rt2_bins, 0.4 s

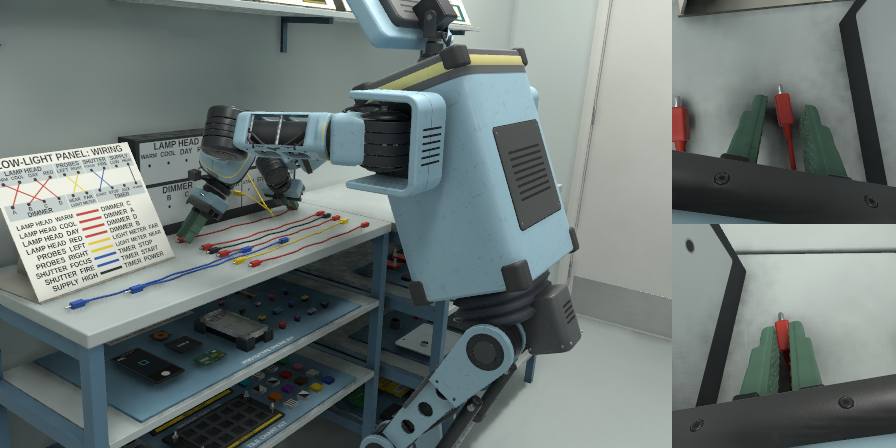R 626 -201 865, 21 -71 -67, -96 -28 0, 11. L 613 227 866, 19 58 -79, 95 -31 0, 30. Base. Camera -549 1256 1338, 55 -79 -27, -81 -58 5

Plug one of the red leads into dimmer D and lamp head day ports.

0 128 128 129 128 128 128 255 128 128 128 128 128 128 255 128 128 128
